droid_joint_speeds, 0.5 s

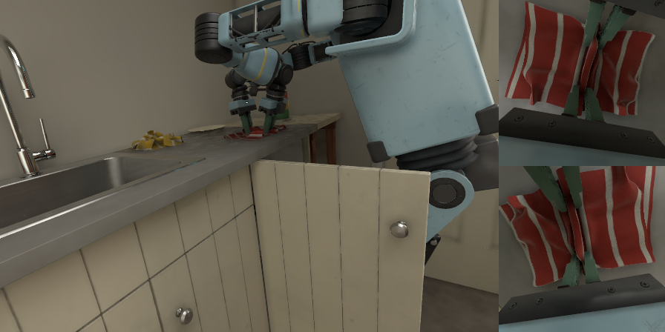R joints 106 12 -101 72 100 -83 -115, 510 -40 925, -17 2 -99, 11 99 0, 11. L joints 110 9 -106 110 65 -78 100, 416 -28 927, 35 -3 -94, -11 -99 0, 13. Torso joints 467. Base. Camera -70 836 1064, 54 -80 -26, -84 -53 -12

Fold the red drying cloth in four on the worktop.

[-0.01, 0.00, 0.01, -0.01, 0.01, 0.00, -0.01, 0.94, 0.00, 0.00, 0.00, -0.01, 0.01, -0.01, -0.01, 0.94, 0.000, 0.000, 0.000, 0.000]
